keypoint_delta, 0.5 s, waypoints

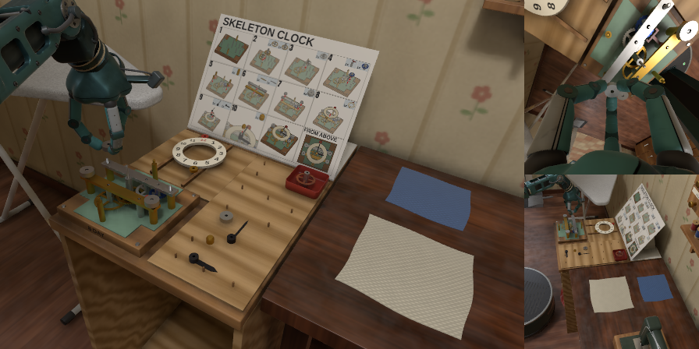R -241 385 604, 1 100 0, -36 0 -93, 18, tips 0 -17 152, 15 9 152, -16 9 152. Base. Camera 1263, 5 58 81, 100 -9 0

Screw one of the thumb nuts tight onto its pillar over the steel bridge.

R488519510491500489503500515t500511495i486492492m513493493 B500500500
